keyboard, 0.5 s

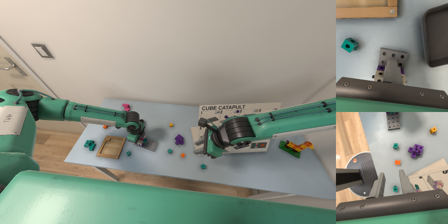R 129 512 221, -44 89 12, 27 0 96, 32. L -176 684 343, -1 100 1, 32 0 95, 0. Base. Head 6 50. Camera 1486, 0 77 64, 100 0 0

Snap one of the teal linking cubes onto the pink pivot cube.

R> d68 f100 s28 q1 l1 L> d1
